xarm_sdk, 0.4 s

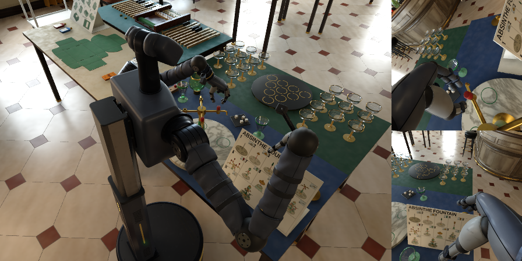R 330 -392 521, -1 50 -87, 100 0 0, 96, tips 15 -12 123, 21 106 124, 4 106 125, -13 107 122, -28 104 102. L 443 102 318, -2 0 -100, -84 54 1, 28, tips 15 -25 124, 23 -68 126, 6 -69 125, -10 -40 66, -21 -39 59. Base. Camera -268 -760 1193, 40 59 -70, 84 -55 2
right.set_servo_cartesian([330.0, -392.3, 520.6, -179.7, -30.0, 90.1])
right.set_gripper_position(850)
right.move_thumb(15.0, -12.1, 123.0)
right.move_index(21.1, 105.7, 124.2)
right.move_middle(4.0, 106.4, 125.3)
right.move_ring(-12.5, 106.7, 121.6)
right.move_little(-28.1, 104.4, 102.2)
left.set_servo_cartesian([443.5, 101.9, 318.5, 179.2, -0.6, -122.5])
left.set_gripper_position(251)
left.move_thumb(14.7, -25.3, 124.3)
left.move_index(23.4, -68.3, 125.7)
left.move_middle(5.9, -69.1, 125.0)
left.move_ring(-9.6, -40.2, 65.9)
left.move_little(-21.2, -39.2, 59.3)
base.move(0.0, 0.0, 0.0)

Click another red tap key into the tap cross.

right.set_servo_cartesian([329.8, -391.6, 521.2, -179.7, -30.0, 90.1])
right.move_thumb(14.9, -12.0, 123.1)
right.move_index(21.1, 105.6, 124.3)
right.move_middle(3.9, 106.3, 125.3)
right.move_ring(-12.6, 106.7, 121.6)
right.move_little(-28.2, 104.3, 102.2)
left.set_servo_cartesian([447.3, 203.8, 309.8, 179.2, -0.6, -104.2])
left.set_gripper_position(262)
left.move_thumb(14.8, -24.6, 124.3)
left.move_index(23.4, -68.9, 125.7)
left.move_middle(5.9, -69.7, 124.9)
left.move_ring(-9.7, -40.3, 66.5)
left.move_little(-21.6, -39.8, 58.8)
